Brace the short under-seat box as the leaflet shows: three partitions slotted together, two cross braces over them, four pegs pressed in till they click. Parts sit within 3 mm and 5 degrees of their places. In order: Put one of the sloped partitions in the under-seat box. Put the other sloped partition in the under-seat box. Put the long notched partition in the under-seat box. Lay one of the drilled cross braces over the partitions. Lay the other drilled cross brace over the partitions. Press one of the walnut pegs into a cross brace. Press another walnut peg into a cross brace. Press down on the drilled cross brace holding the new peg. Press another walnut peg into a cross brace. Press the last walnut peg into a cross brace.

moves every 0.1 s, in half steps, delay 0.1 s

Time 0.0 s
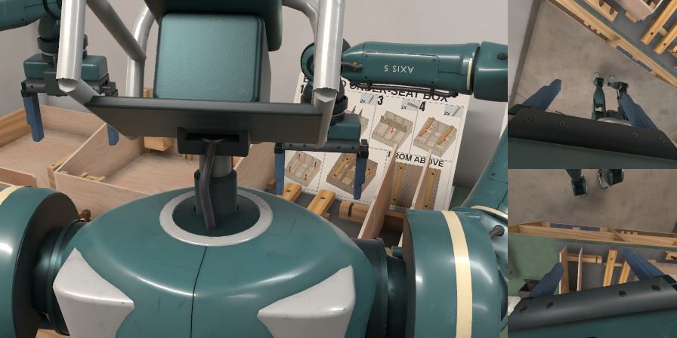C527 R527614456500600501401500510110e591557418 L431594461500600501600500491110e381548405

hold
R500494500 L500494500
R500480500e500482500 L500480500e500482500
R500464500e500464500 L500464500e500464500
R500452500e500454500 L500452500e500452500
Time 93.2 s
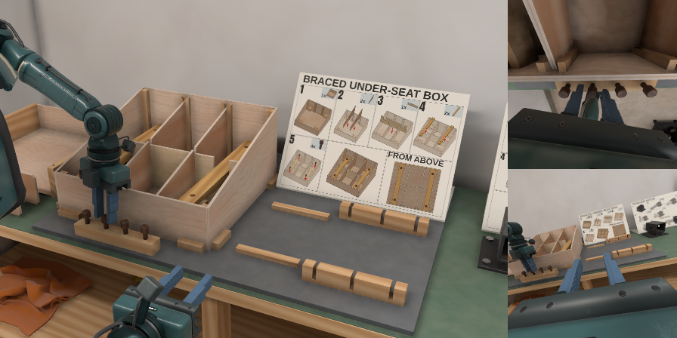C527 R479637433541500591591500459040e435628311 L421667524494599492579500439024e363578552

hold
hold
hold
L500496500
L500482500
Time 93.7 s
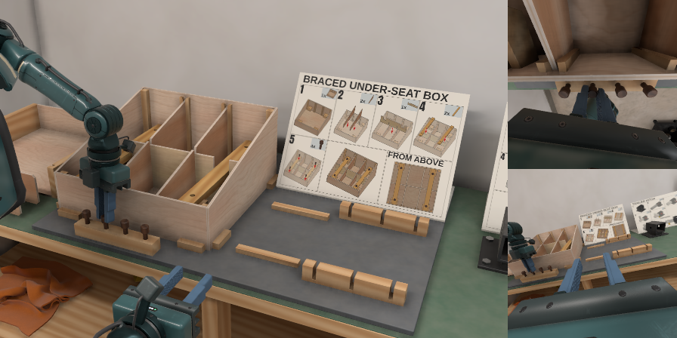C527 R479637433541500591591500459040e435628311 L421667524494599492579500439016e363578552

L500462500
L501444503
L502430504
L505412508
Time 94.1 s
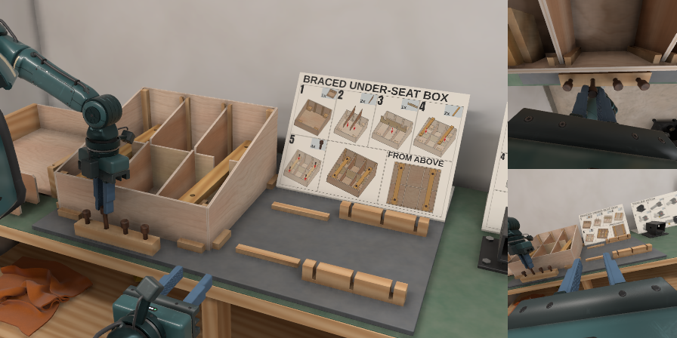C527 R479637433541500591591500459040e435628311 L422660524494599492579500439016e359576551

L510402511
L528410512502502501500
L548428513
L571458510
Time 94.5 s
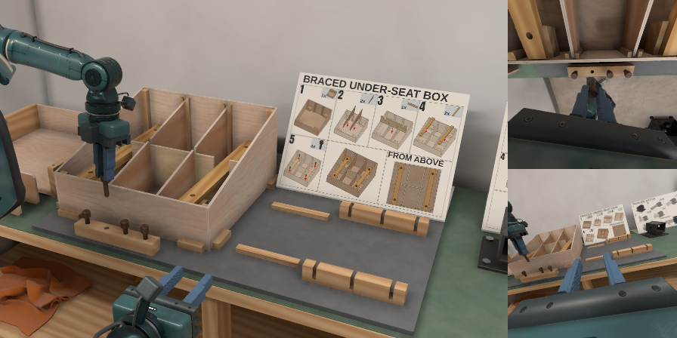C527 R479637433541500591591500459040e435628311 L425639526494600492579500438016e359576550

L586484508
L593500505
L592502507
L592500507e589512507
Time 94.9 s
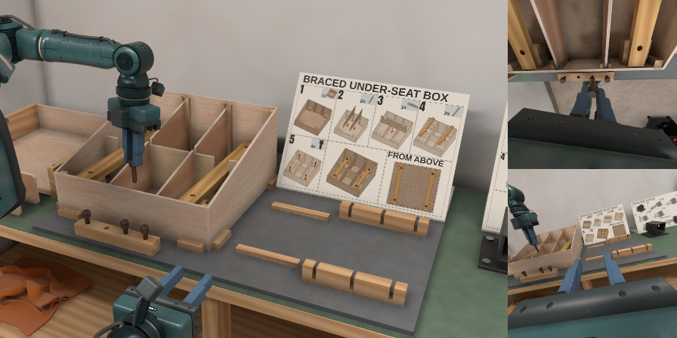C527 R479637433541500591591500459040e435628311 L443636528493599492579500438016e378581554

L592502507
L592504507
L583510506
L556522504
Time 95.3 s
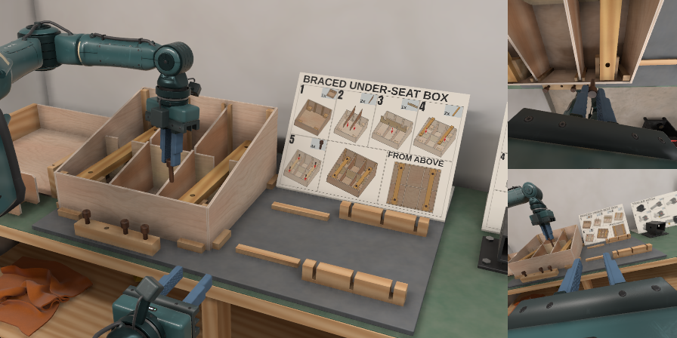C527 R479637433541500591591500459040e434628311 L462636529493599492579500438016e396583553

L527532502
L508528502
L502514501
L500504500
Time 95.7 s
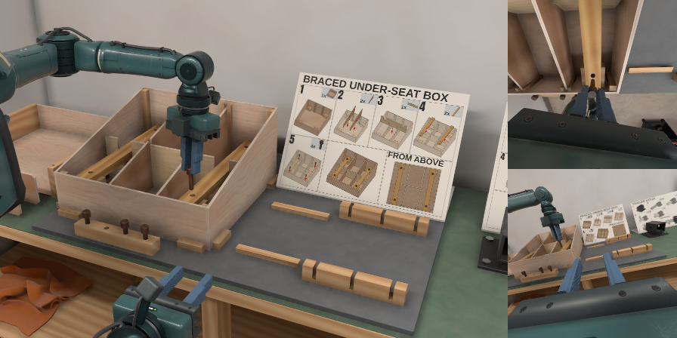C527 R479637433541500591591500459040e434628311 L468641529494599492579500438016e399585552

L500502500
hold
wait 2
L501508503
L501516505502498501500
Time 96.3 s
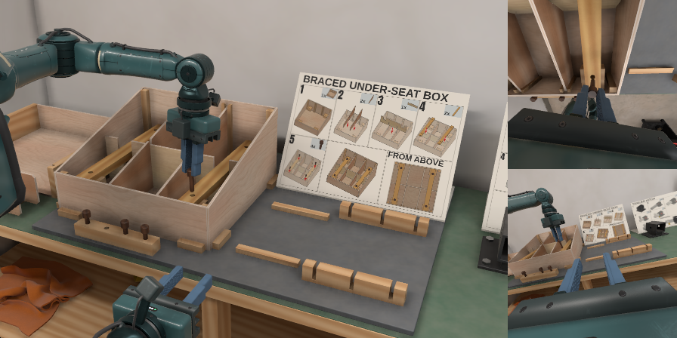C527 R479637433541500591591500459040e434628311 L468642530494600492579500438016e399585552

L500520504
L499520502
L500520500
L500518500
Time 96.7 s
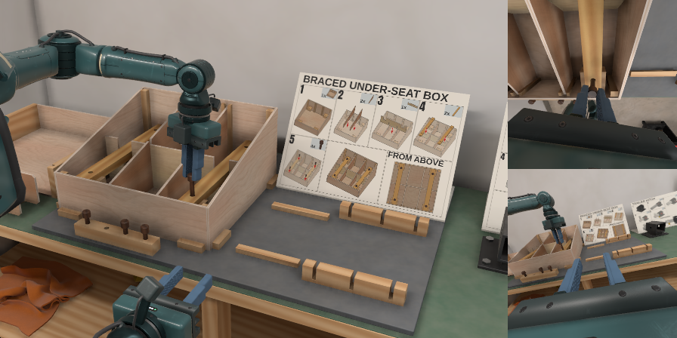C527 R479637433541500591591500459040e434628311 L468646530493600493579501439016e399586552

L500512500
hold
hold
hold
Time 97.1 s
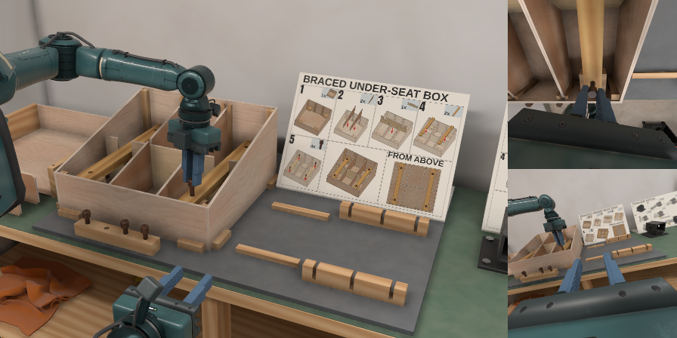C527 R479637433541500591591500459040e434628311 L468648530493600493579501439016e399587552

hold
L500512500
L500526500
L500534500498500499500e503504499
L501536498e503502499
L501542498
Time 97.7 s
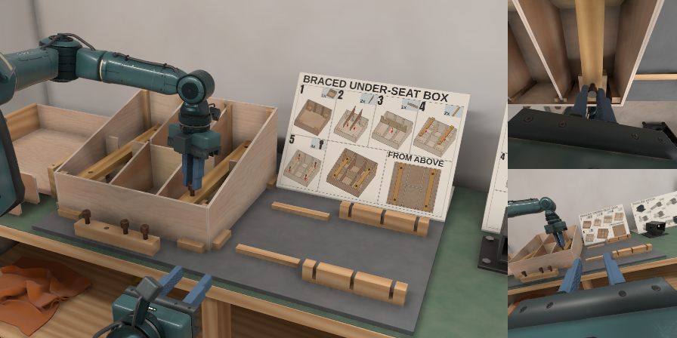C527 R479637433541500591591500459040e434628311 L468652530494600492579500439016e399587552

L499542497
L499532497
hold
hold
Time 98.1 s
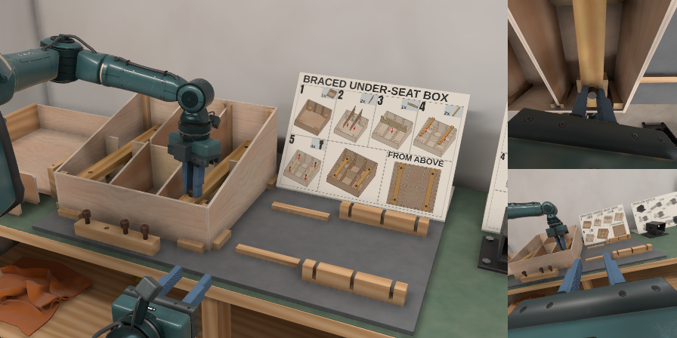C527 R479637433541500591591500459040e434628311 L468655530494600493579500439017e400588552

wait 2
L501508498
L501500498
L501496498
hold
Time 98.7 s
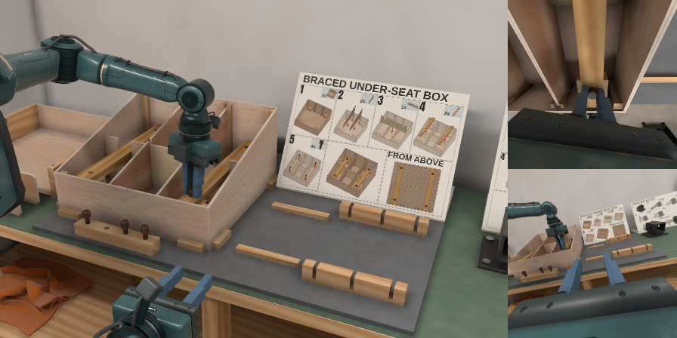C527 R479637433541500591591500459040e434628311 L468655530494600493579500439016e400588552

hold
L501496498498502499516
hold
hold
hold
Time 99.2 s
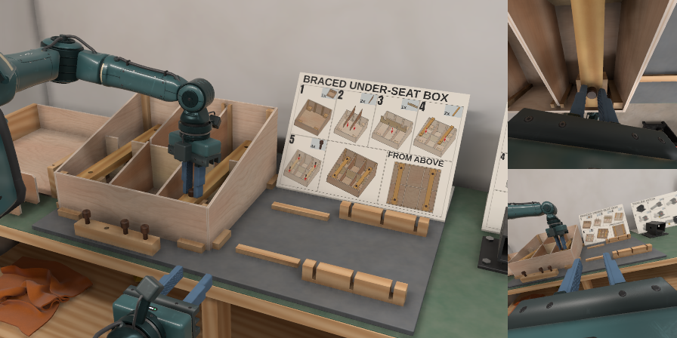C527 R479637433541500591591500459040e435628311 L468655530494600492579499438025e400588552

hold
hold
L497488501
L493464500
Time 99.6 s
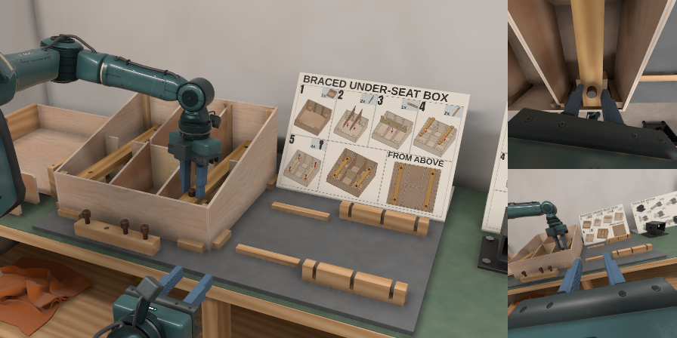C527 R479637433541500591591500459040e434628311 L468655530494599492579500438032e400588552

L475448499
L445446497499500502500
L418458497
L402480496
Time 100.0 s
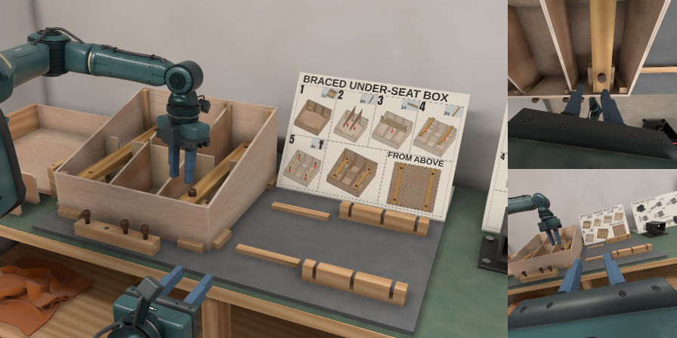C527 R479637433541500591591500459040e434628311 L458644530494599491579499438032e389584554

L395496495498500503500
L394502494
L391502495
L391504495e396474479
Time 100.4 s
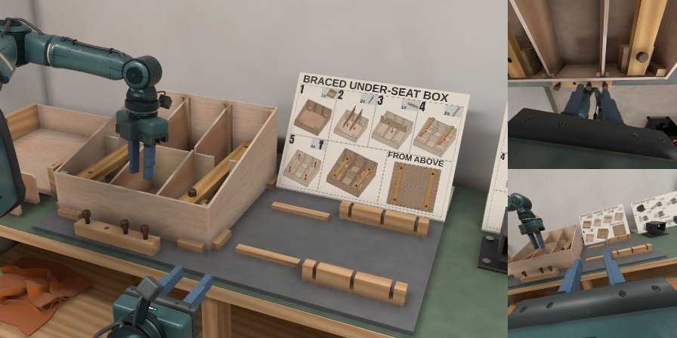C527 R479637433541500591591500459040e434628311 L436643529493599491579500438032e368578553

L394508494496500502500
L400514495
L413532496
L435556496499500502500
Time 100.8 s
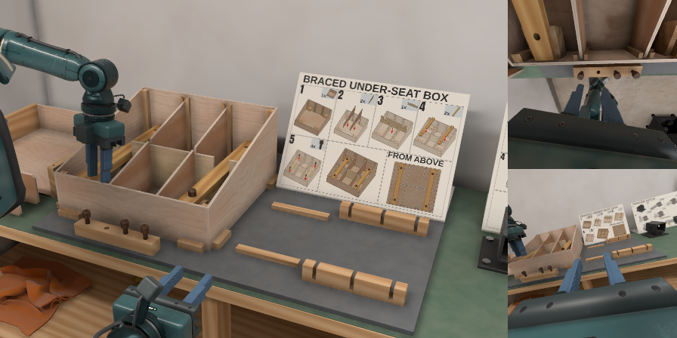C527 R479637433541500591591500459040e435628311 L415647528492599489579499438032e348572546

L462566498
L483562501e509504505
L496544500e514508508
L500520500e507508504
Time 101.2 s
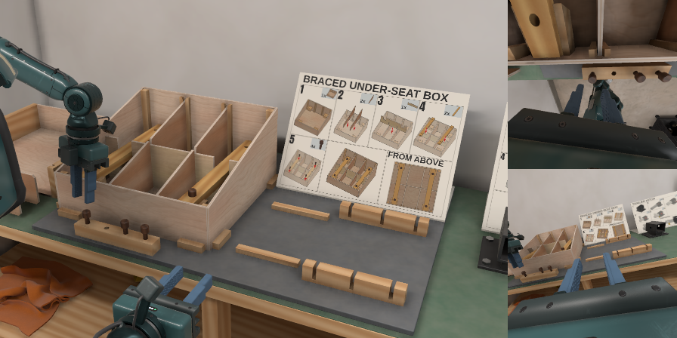C527 R479637433541500591591500459040e435628311 L410659527492599489579500438032e348572546

hold
hold
hold
hold
L501514503
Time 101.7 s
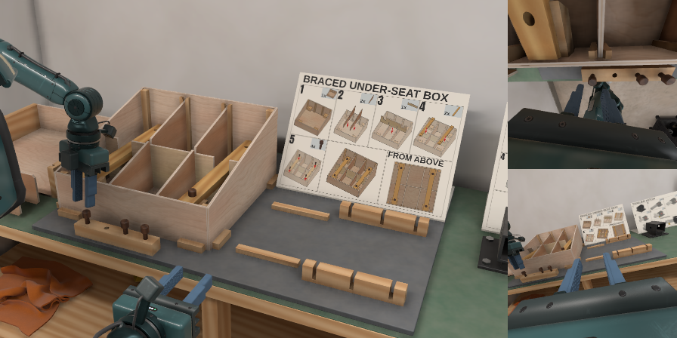C527 R479637433541500591591500459040e435628311 L410660527492599489579500438032e348572546

L500526507
L500534507
L502532504
L500522500
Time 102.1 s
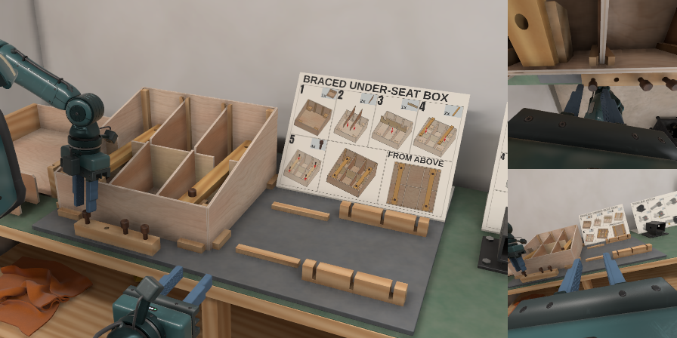C527 R479637433541500591591500459040e435628311 L410664528492599489579500438032e350573547

hold
L500502500
hold
hold
hold
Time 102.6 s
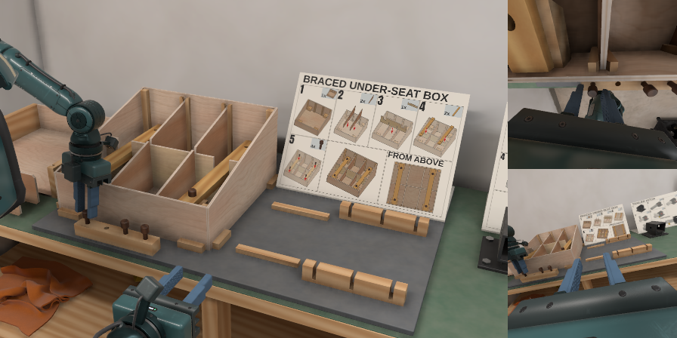C527 R479637433541500591591500459040e435628311 L410667528492599489579500438032e352573548

L500500500500500500468
hold
hold
hold
hold
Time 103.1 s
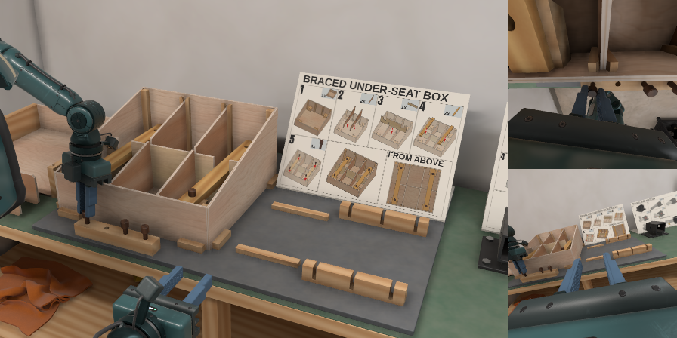C527 R479637433541500591591500459040e435628311 L410667528492599489579500438017e352573548

hold
L500490500
L500472500
L502452501
L501436503
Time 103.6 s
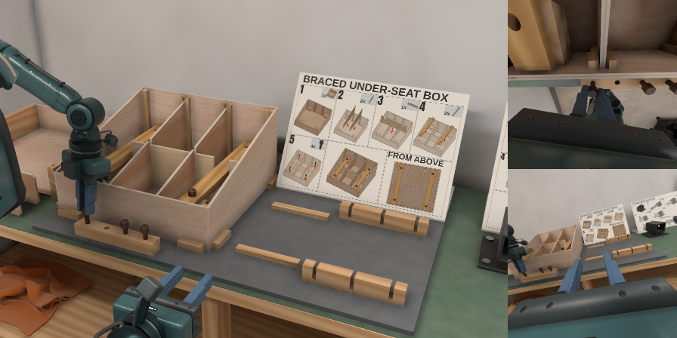C527 R479637433541500591591500459040e435628311 L410665528492599489579500438016e351573547

L503422507
L505406510e466500482
L504404521
L498416541499502502500
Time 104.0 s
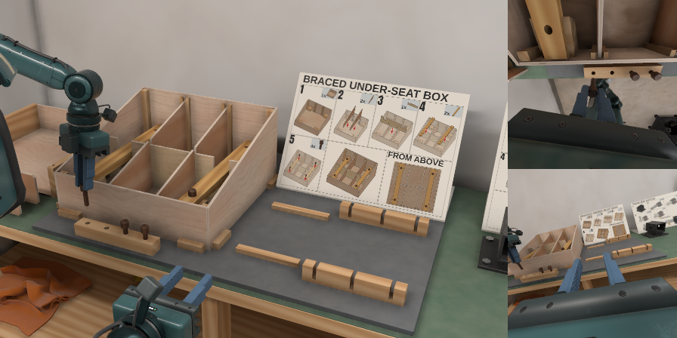C527 R479637433541500591591500459040e435628311 L411648530492599489579500438016e344571544

L490442562
L487472579
L483496586
L482506587e497500498
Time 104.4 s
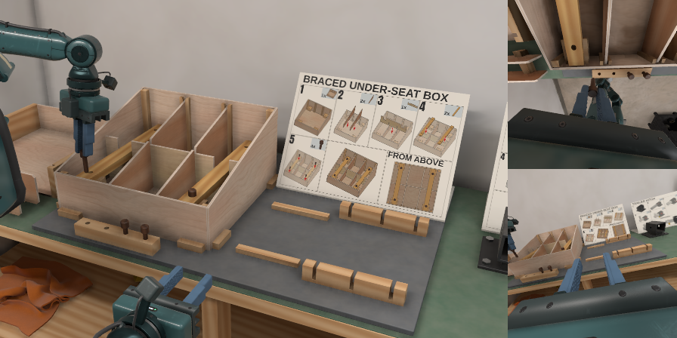C527 R479637433541500591591500459040e434628311 L409635541491599489578500438016e340570541

L485516571e502504501
L491528541e501506503
L497530517503500499500
L500520504
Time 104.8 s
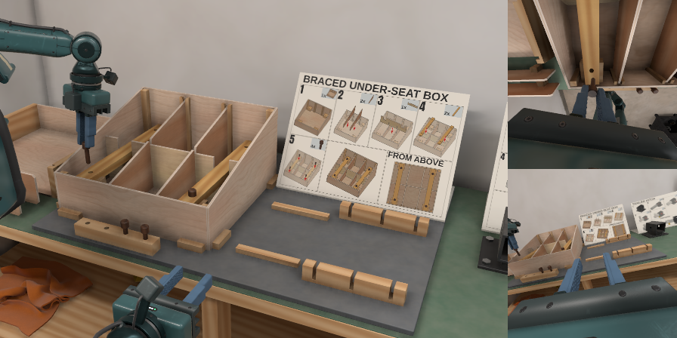C527 R479637433541500591591500459040e434628311 L406640556491599489578500438016e340571541

L500510500
hold
hold
hold
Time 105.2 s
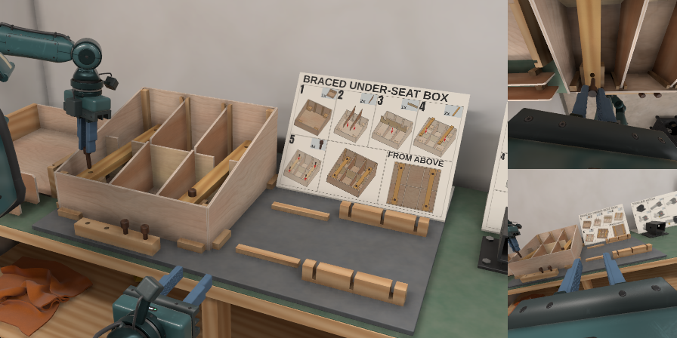C527 R479637433541500591591500459040e434628311 L406641556492599489578500438016e340571541

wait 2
L500508504
L500518507501498503500
L499522506
L499520502
L500520500
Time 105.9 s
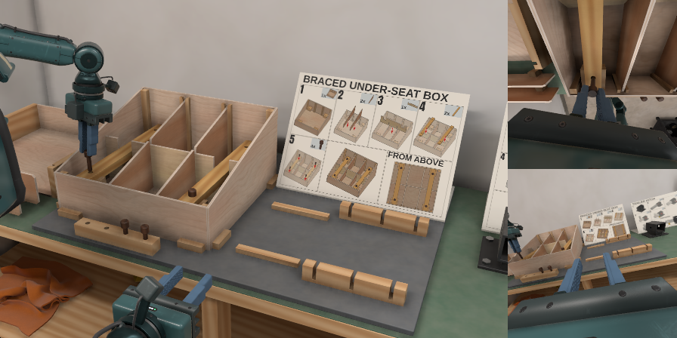C527 R479637433541500591591500459040e434628311 L406644557490599490579501439016e342571542

L500518500
L500512500
hold
hold
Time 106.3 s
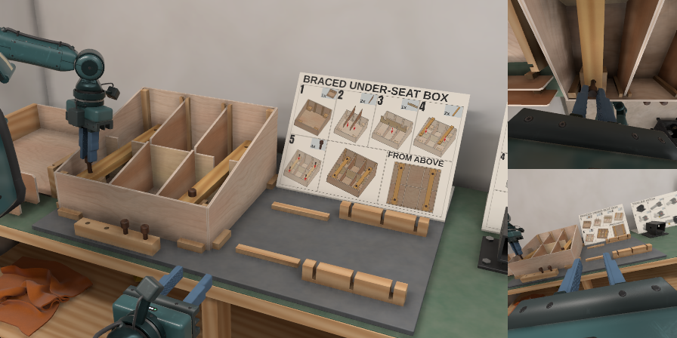C527 R479637433541500591591500459040e434628311 L406648557490599490579501439016e342571543

hold
hold
L500512500
L500526500
L500534500
